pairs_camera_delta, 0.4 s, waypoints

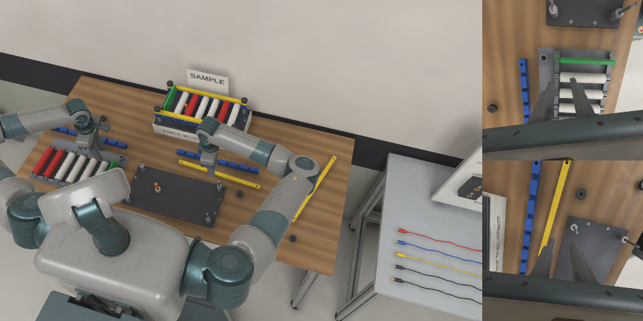R -108 35 1523, -1 53 85, -18 83 -52, 32. L -553 -29 1561, -1 53 85, -9 85 -53, 32. Base. Camera 2235, 1 -52 -86

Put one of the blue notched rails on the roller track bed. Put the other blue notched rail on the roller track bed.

R: position x=+8 y=-66 z=+71 rotation rx=+0.5 ry=+2.6 rz=+4.0 | L: position x=-67 y=-77 z=+48 rotation rx=+0.6 ry=+3.1 rz=+6.0 | base forward=+0 left=+0 turn_left=+0.0
